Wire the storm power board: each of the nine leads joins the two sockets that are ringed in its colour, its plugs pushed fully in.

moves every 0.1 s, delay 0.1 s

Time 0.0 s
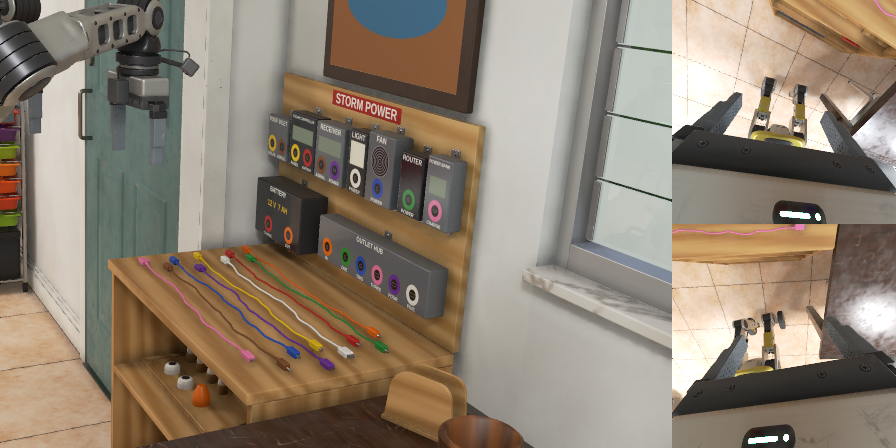C516 R426577606500600500566500425110e400535540 L359580668500600501565500424110e300538707

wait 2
R502500497500502500500
R505500492501504500500
R509500486502506499500
R512502481503509499500
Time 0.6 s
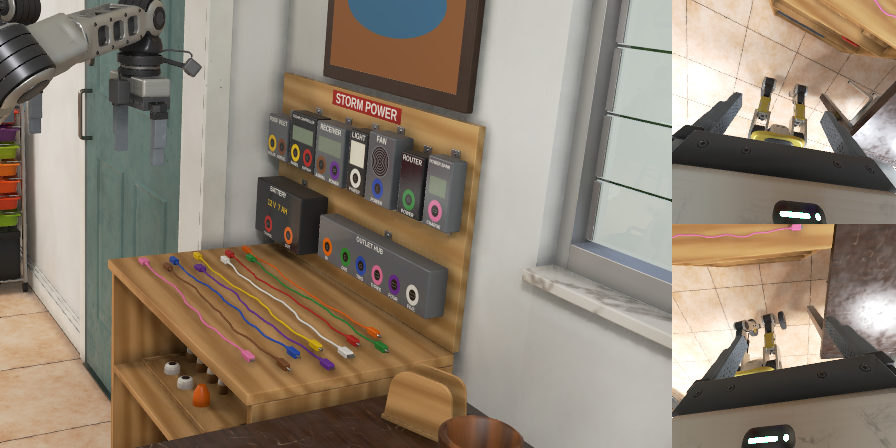C516 R427576604500600501563501422110e400535539 L359580668500600500565500424110e300538707

R514503476503511499500e496510480
R515505472503513500500e495513478
R516508469504515500500e495518476
R517512467505516501500e496524474
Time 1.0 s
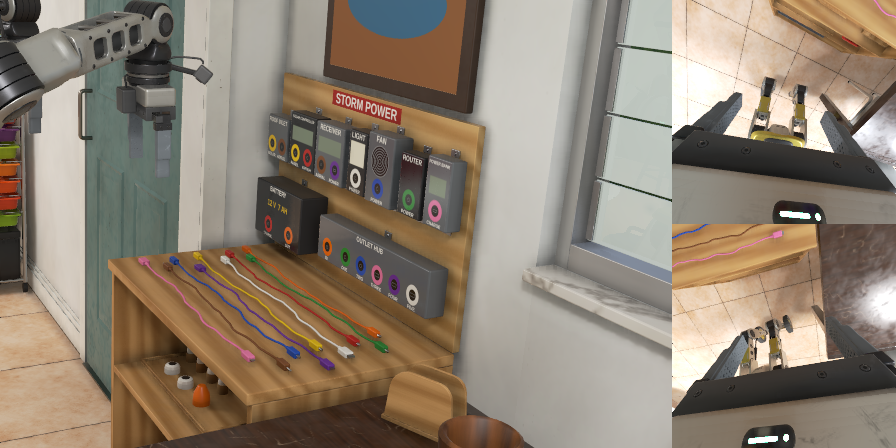C516 R433578593501600506549505413110e399540530 L359580668500600500565500424110e300538707

R517517466505517502500e498528474
R515522468505517503500e499532475
R513528472506516504500e500537478
R512534477506515506500e502541482
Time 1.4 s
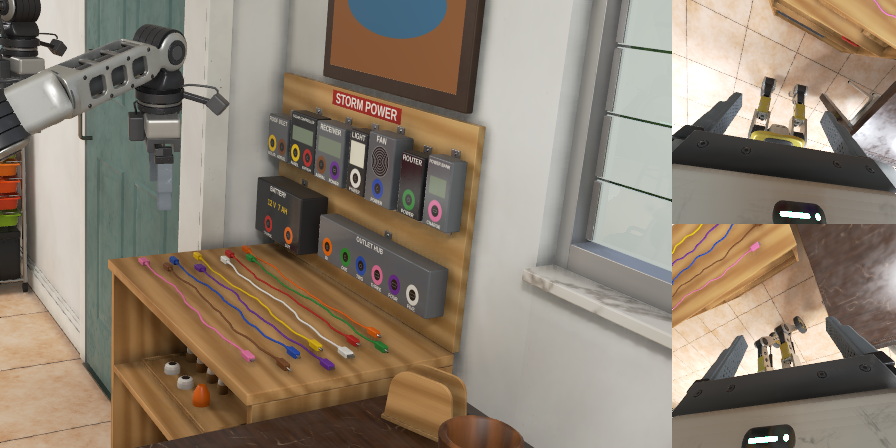C516 R440586580500599514525514404110e398552519 L359579668500600500565500424110e300538707

R510538484505514507500e505543487
R508541493504513507500e508544493
R506543503504511507500e510543499
R505543513503509507500e513543506
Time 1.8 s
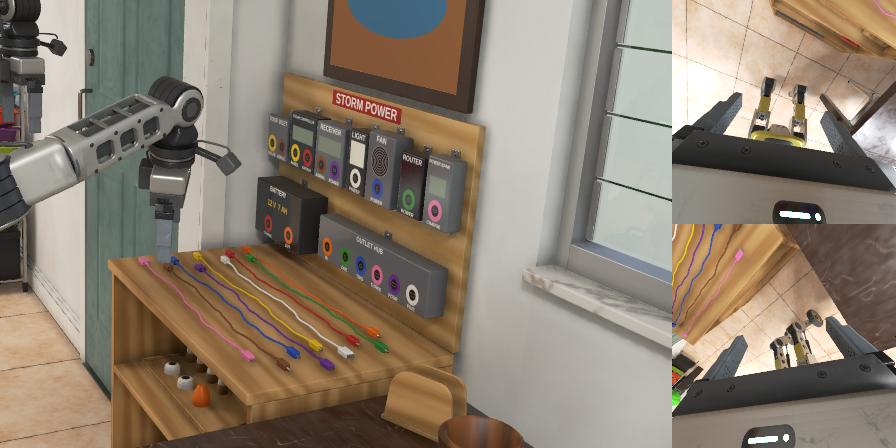C516 R445603575493597523504523403110e400571513 L359579668500600500565500424110e300538707

R503541521501506507500e516540513 Le501501500
R501539528500504507500e518537519
R500534537499502504500e520531525
R498531541497500503500e520525528
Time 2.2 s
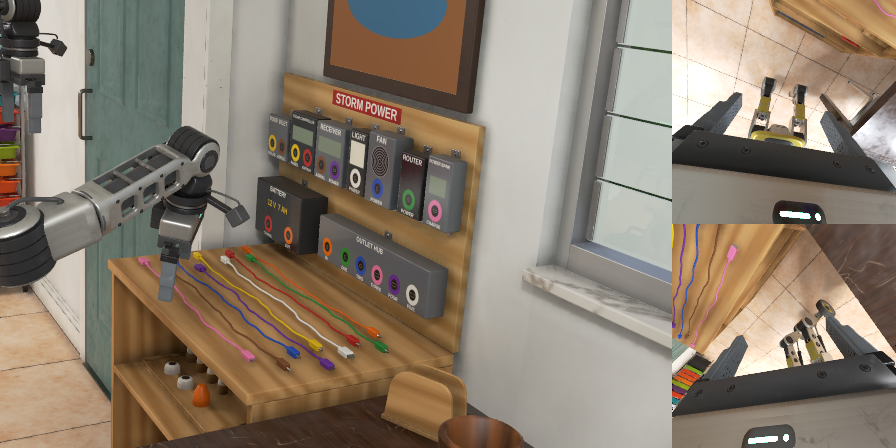C516 R445620585485596525493524403110e407588519 L359579668500600501565500424110e300538707

R497524545496498501500e522518534
R496518548495497499500e521513536
R495513548494496496500e520506538
R495508547494496494500e519499539
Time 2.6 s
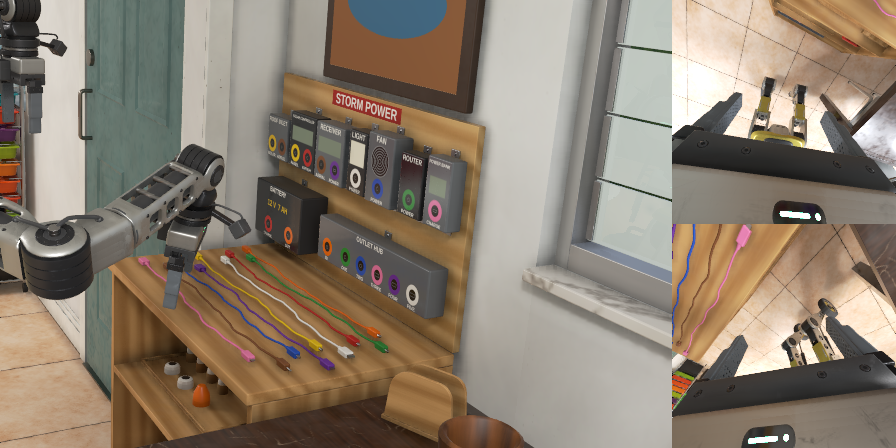C516 R443630605485597518496518402110e415597533 L359580668500600501565500424110e300538707

R495504545493495492500e517494539
R496500542493495490500e515491540
R496496538493495488500e512487537
R497493534494496487500e509485533
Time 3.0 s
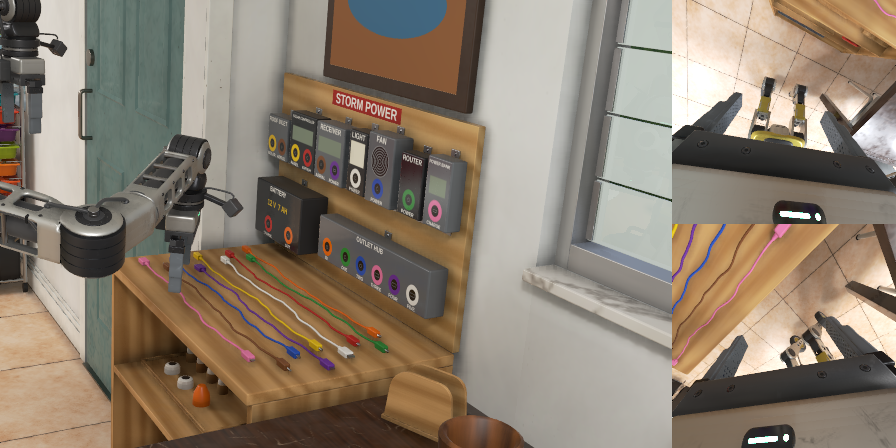C516 R441631623497600507505507400110e422595550 L359580668500600501565500424110e300538707

R498491530494496487500e507482532
R500490526494497487500e505480529
R501489523495498487500e503481525
R501489519496498488500e502484521
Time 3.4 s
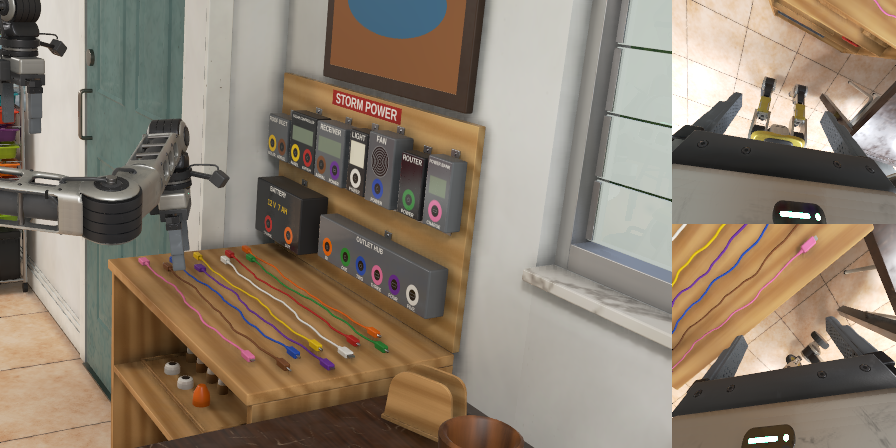C516 R440627636516599498510497401110e425587564 L359580668500600501565500424110e300538707

R501489515497498489500e500485518
R501490512497499491500e499485514
R501492509498499493500e499488511 Le499499500
R502494506499499495500e499492507
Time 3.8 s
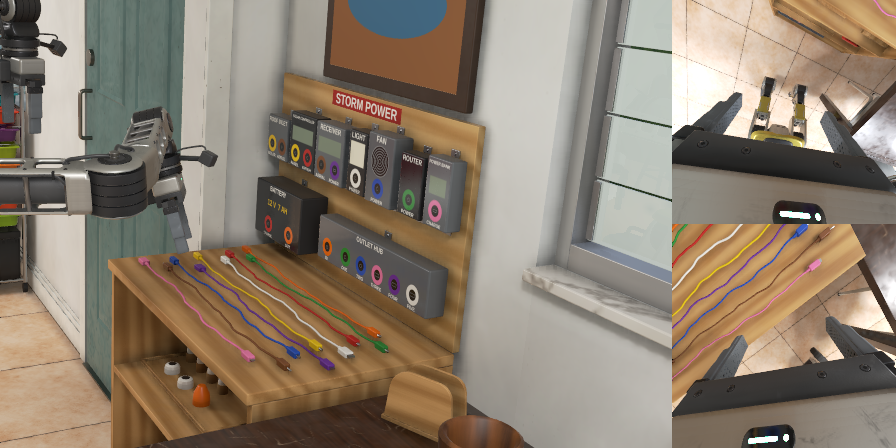C516 R441623642531595494511490401110e425580573 L359580668500600500565500424110e300539707

R501496503500499497500 Le500496501
hold
R500500501500500499500
hold
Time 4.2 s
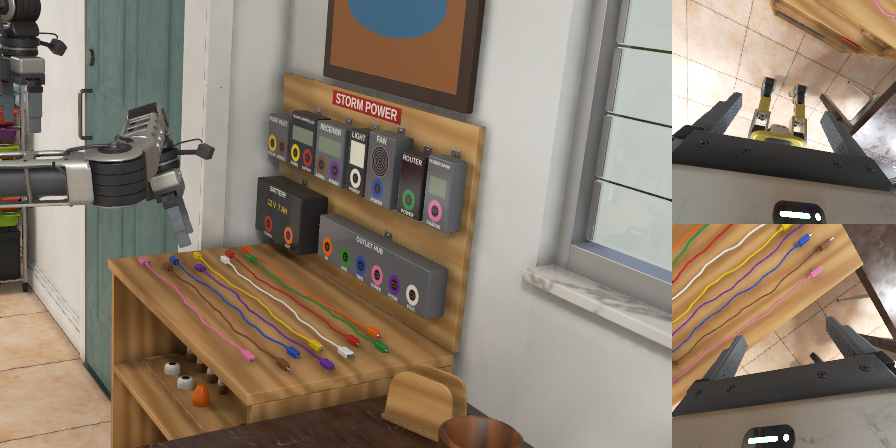C516 R441621643535594494512490401110e425577574 L359579668500600501565500424110e300538707

hold
hold
B505500492
B515500478
